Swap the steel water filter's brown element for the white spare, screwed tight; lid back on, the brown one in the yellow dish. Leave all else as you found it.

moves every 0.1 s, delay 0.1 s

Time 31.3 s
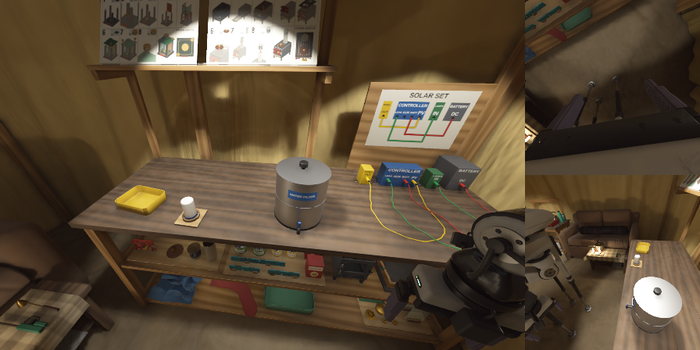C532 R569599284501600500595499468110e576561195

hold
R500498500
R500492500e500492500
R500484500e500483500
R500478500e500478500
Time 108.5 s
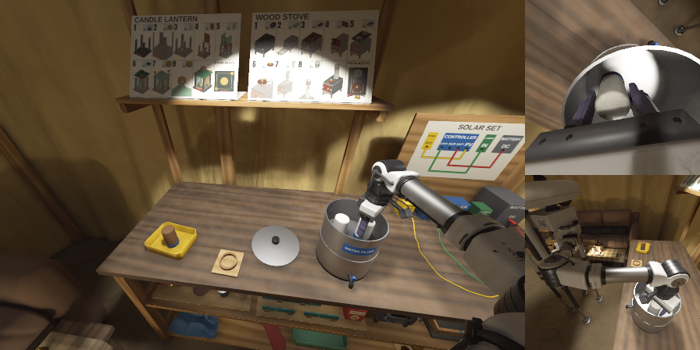C532 R587626364500600500432500426058e588568273

R500500499500447500500
R500500500500457500500
R500500501500470500500
R500500500500484500500
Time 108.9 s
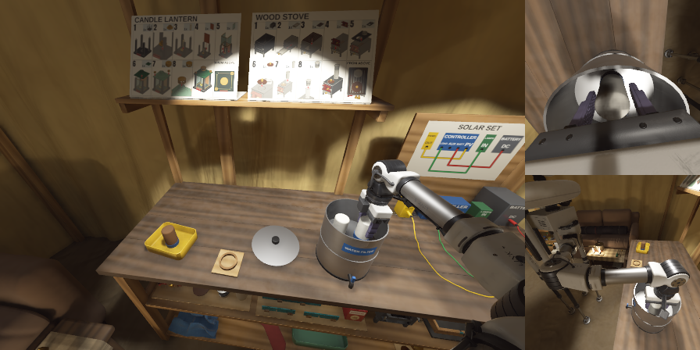C532 R587626364500600500501500400058e588570273

hold
R500500500
R500500500500500500460
R500500500500500500460
R500500500500501500460
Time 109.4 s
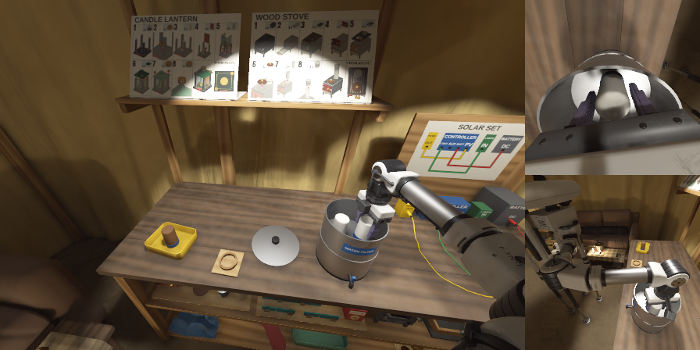C532 R587626364500600500516500401058e588570273

hold
R500500500500500500500
R500500500500500500460
R500500500500501500490
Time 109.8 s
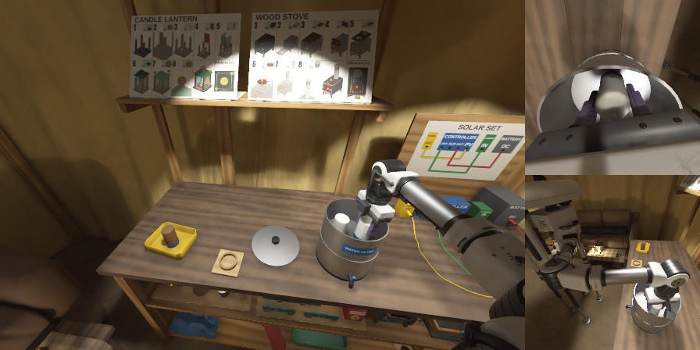C532 R587626364500600500515500401048e588570273

R500500500500508500490
R500501500500518500490
R500501500500532500500
R500501500500544500500
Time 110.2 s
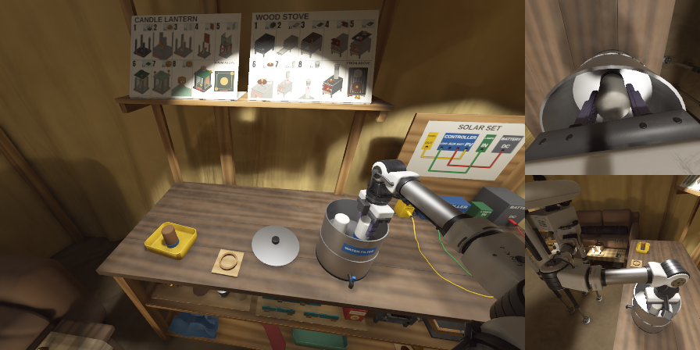C532 R587626364500600500502500400047e588570273

R500501500500550500500
R500501500499551499500
R500501500499551499500
R500501500499552500500
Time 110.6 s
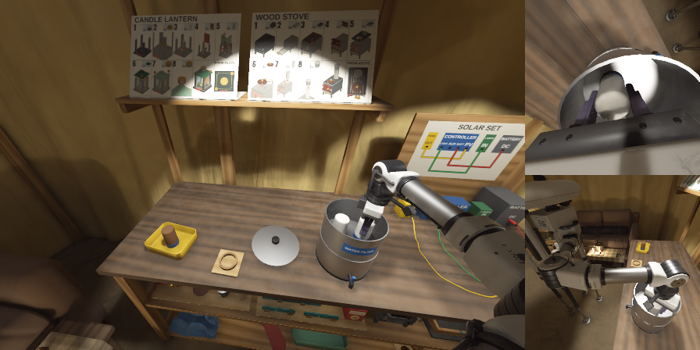C532 R587626364500600501436500423047e588568273

R500501500499552500500e499497501
R500501500499551500500
R500501500499551500500
R500501500499551500500
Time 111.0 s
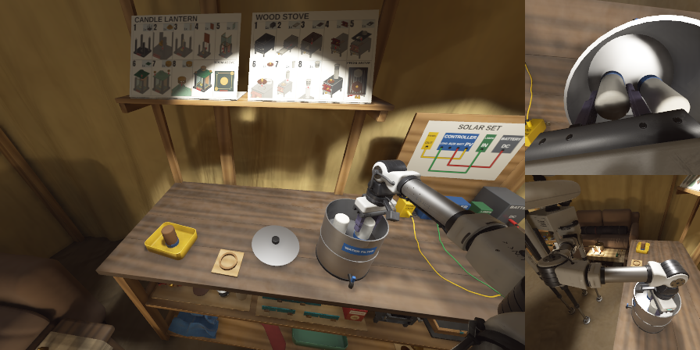C532 R587625364500600501401500490047e588565273

R500501500498551500500
R500500500498552500500
R500500500499552500500
R500500500499551499500
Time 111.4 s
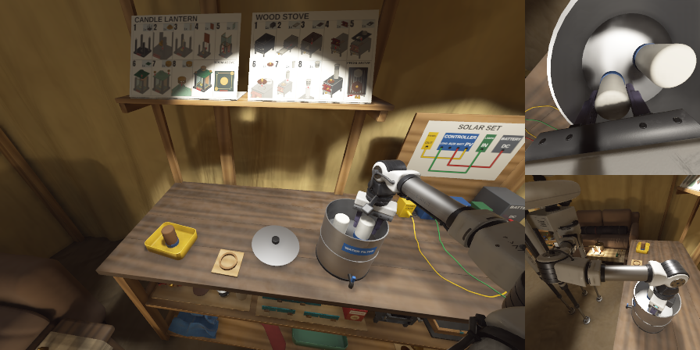C532 R587626364500600501422499563047e587562273

R500500500499551499500
R500500500499551500500
R500500500498551500500
R500500500498551500500
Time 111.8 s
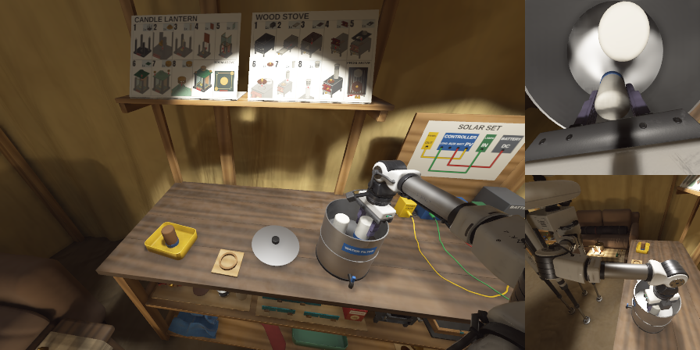C532 R587626364500600501488499599047e586559273

R500500500498552500500
R500500499498550500500e497494503
R500500499498544500500
R500500500498537500500
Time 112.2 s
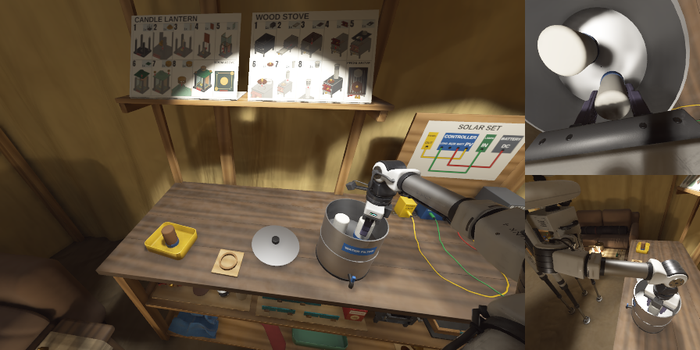C532 R587626364500600502560499580047e585555273

R500500500499530500500
R500500499499525500500
R501500499499519500500
R500500499499512501500
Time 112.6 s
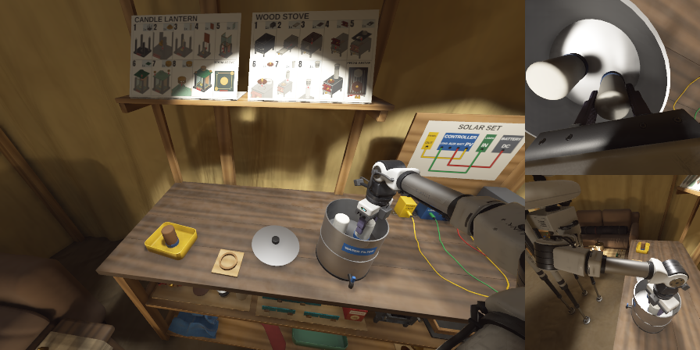C532 R587626364501600501588499547048e584552274

R500500500499507501500
R500500500499504501500
R500500500499503501500
hold
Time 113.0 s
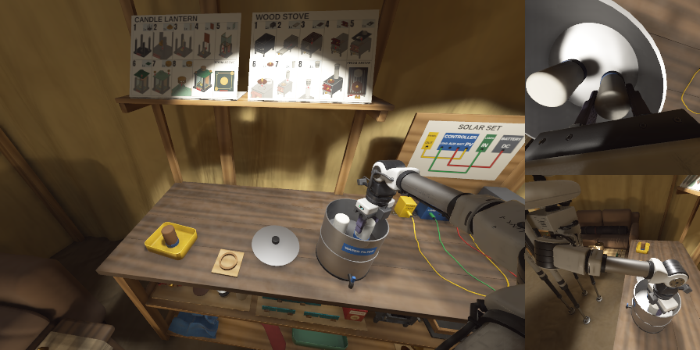C532 R587626364500600501593499537047e583552274

hold
R500500500499502500513
hold
hold
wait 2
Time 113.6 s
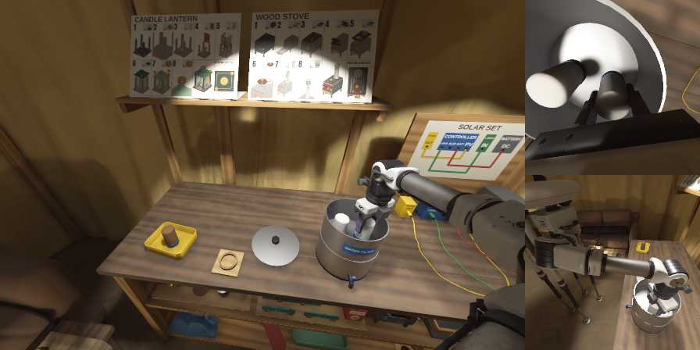C532 R587626364501600500593499536048e583552274

hold
R500498500
R500488500
R499476500500499500500
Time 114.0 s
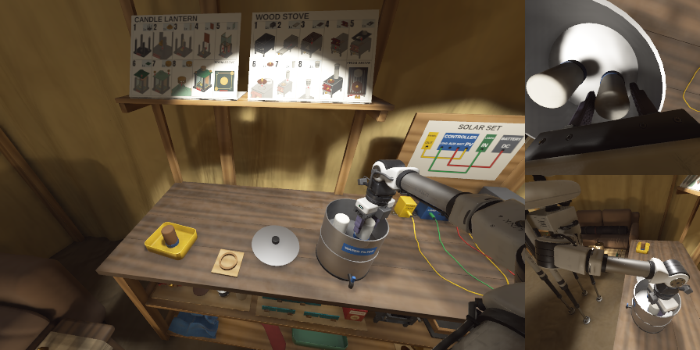C532 R587625364500600500594500535060e583552275

R495463501500492500503
R488457503500483501500e498494498
R477468505500468501500e502507502
R467485507500455500500e505518507
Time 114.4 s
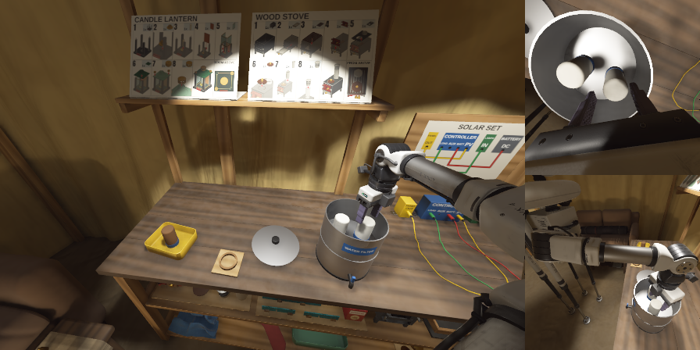C532 R584611364500600500589500546060e582547274

R462495508500448500500e503518511
R461499509500447501500
R461500508500447501500
R461500508501447500500
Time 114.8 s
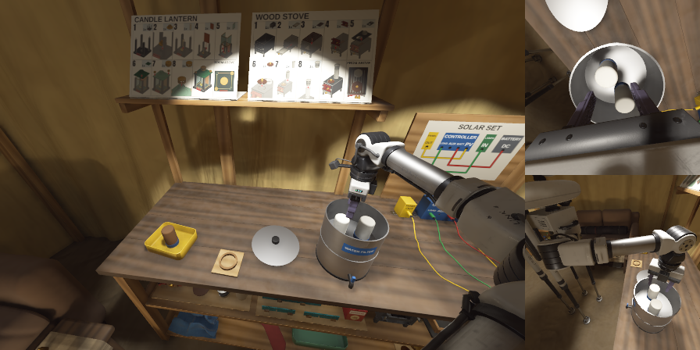C532 R569607367500600500535500594063e582554278

R461500508501447500500
R461501508500447501500
R461501509500447501500
R462502508500447500500e490504520
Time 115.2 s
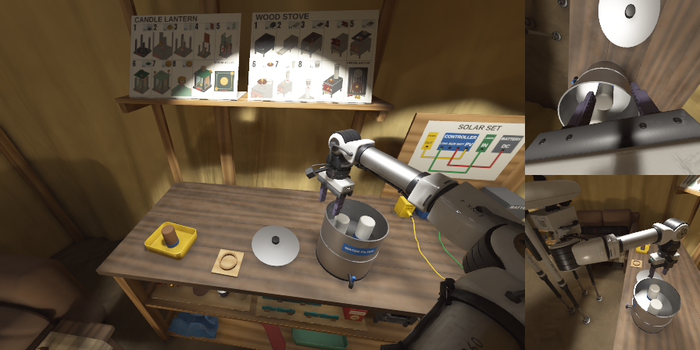C532 R551607371500600500456500590063e580556285

R464507507500447500500e491506518
R467513507500447501500
R469519506500446501500
R471524506500446501500
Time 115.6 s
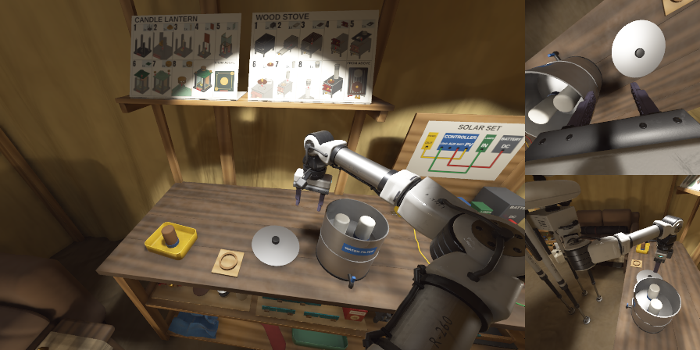C532 R536610374500600500405500531063e576560294

R473527506500447501500
R474529505500447501500
R476531504501447501500
R479533504501447501500
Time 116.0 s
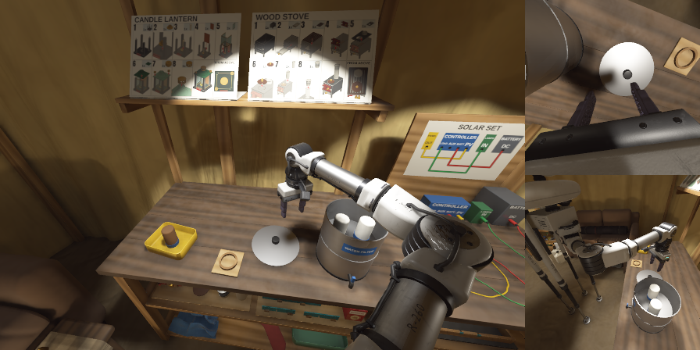C532 R524621377500600499412500452063e573568301

R484535503500447500500
R486536502500447500500
R487536502500447501500
R489535502500450501500
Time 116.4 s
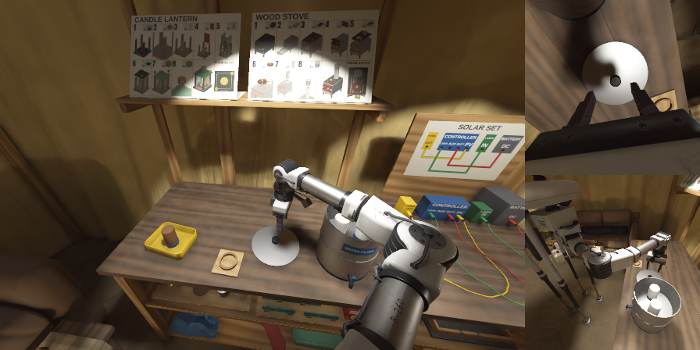C532 R516637378500600500474500404063e570577306

R492526502501464501500
R495515501501478501500
R497508500500487500500
R499505500500493500500
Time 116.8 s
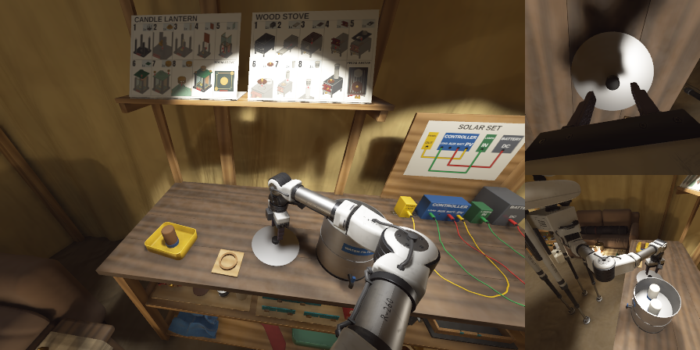C532 R512648379500600500529500404063e568584308

R499502500500497500500
R500501500
R500500500500499500500
hold
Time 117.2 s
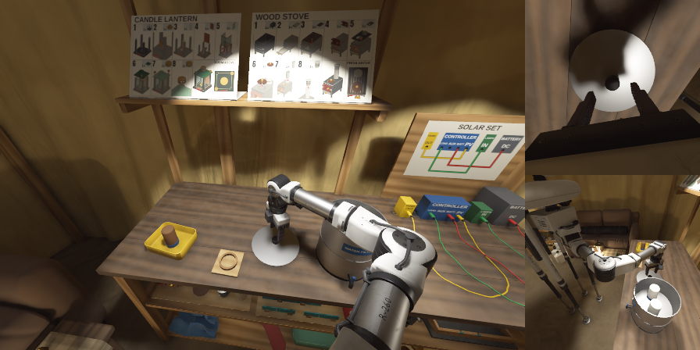C532 R512649379500600500536500407063e568584308

R500500500
hold
hold
R499510501500500500497
R499519501
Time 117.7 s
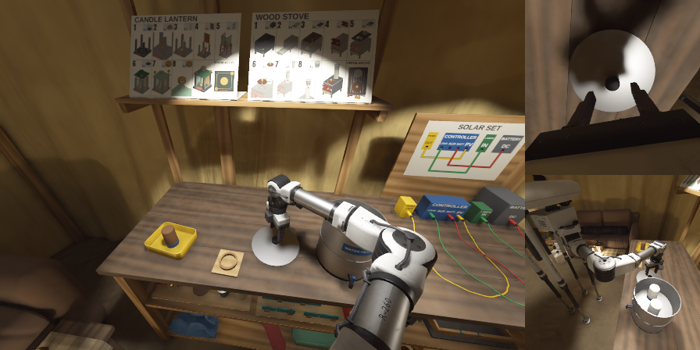C532 R512650379500600500537500407063e568584308

R499524500
R499524500
R500521500
R500517500
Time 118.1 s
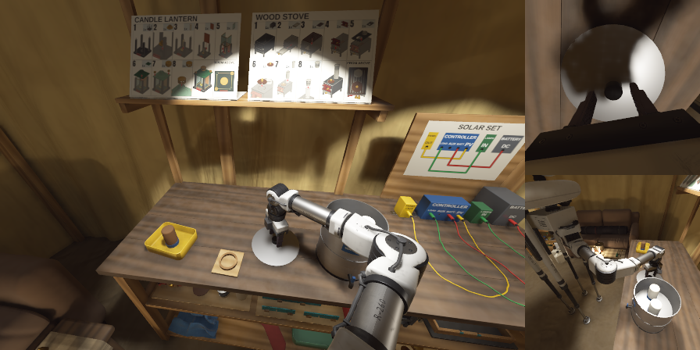C532 R511660379500600500537500407060e567589309

R500510500
hold
hold
R500500500500500500460
R500500500500500500460
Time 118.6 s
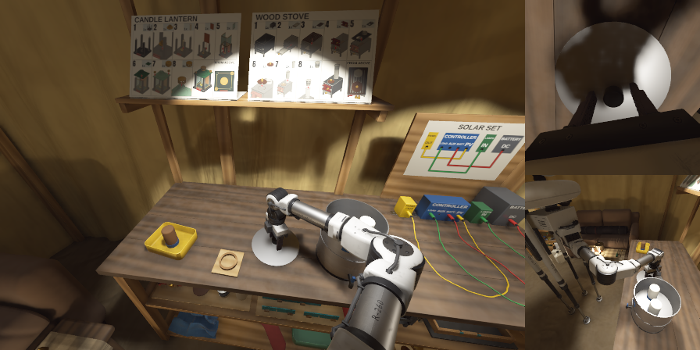C532 R511664379500600500537500407060e567591309

R500500500500500500460
hold
R500500500500500500460
R500500500500500500467
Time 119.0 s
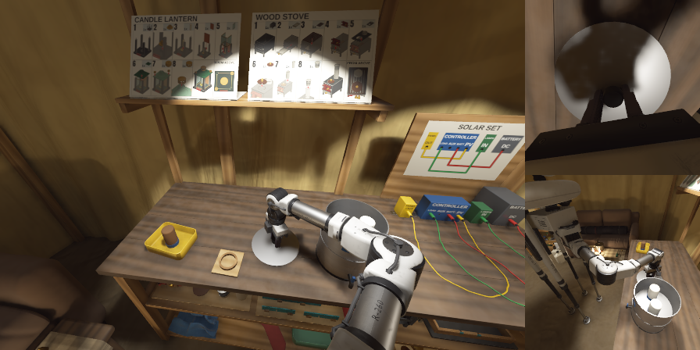C532 R512664379500600500537500407032e567591309

hold
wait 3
R500488500e502499498
R502475500e503492498
R506461499
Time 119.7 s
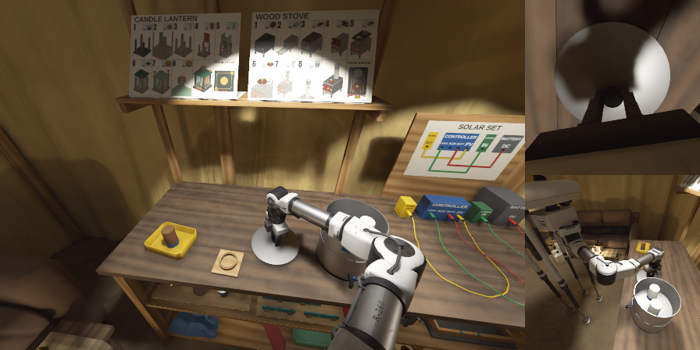C532 R511660379500600500537500407031e567591308

R509451498
R511447498
R512448498
R513449498
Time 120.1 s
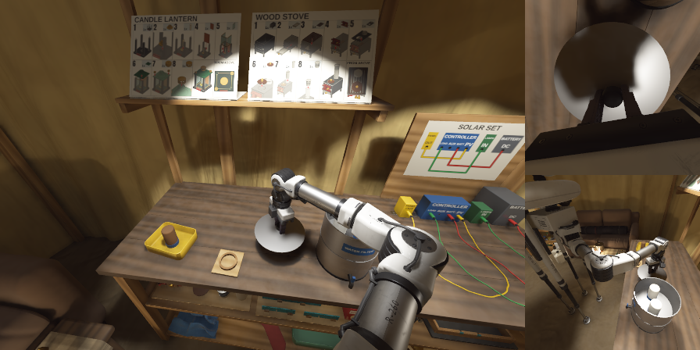C532 R516640378500600500537500407031e570581306

R512449498
R512449498
R514449498
R519452497
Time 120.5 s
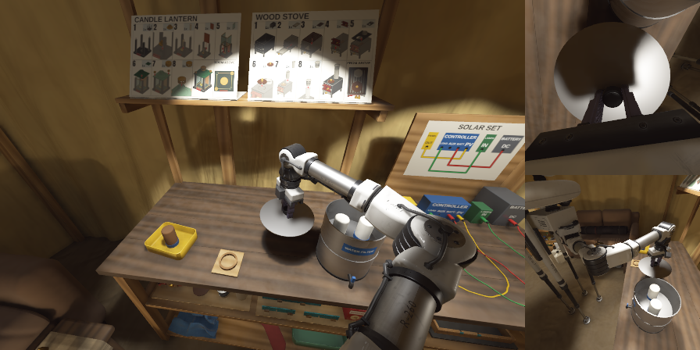C532 R521618377500600500537500407031e572570303

R526458495
R537473492
R545488490
R550497490
